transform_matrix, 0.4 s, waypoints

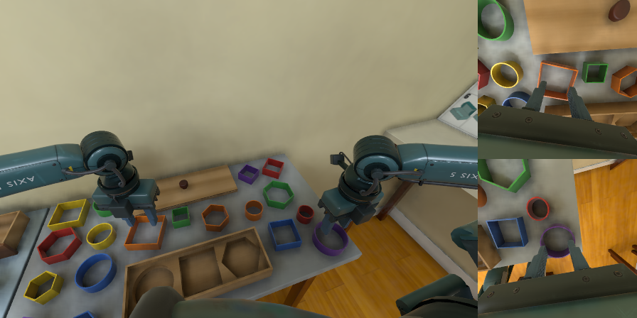R 285 -323 65, 1 1 -100, 1 -100 -1, 41. L 443 102 65, 0 0 -100, -29 -96 0, 43. Base. Camera 109 -27 503, 71 -24 -66, -32 -95 0
right matrix: 1.000 0.009 0.008 0.285 0.009 -1.000 0.008 -0.323 0.008 -0.008 -1.000 0.065; gripper: 0.041
left matrix: 0.956 -0.293 0.001 0.443 -0.293 -0.956 -0.004 0.102 0.003 0.004 -1.000 0.065; gripper: 0.043
base: 0.000 0.000 0.000

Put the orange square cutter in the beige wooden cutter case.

right matrix: 1.000 0.009 0.009 0.285 0.009 -1.000 0.008 -0.323 0.009 -0.008 -1.000 0.066
left matrix: 0.956 -0.293 0.002 0.442 -0.293 -0.956 -0.004 0.105 0.003 0.004 -1.000 0.047
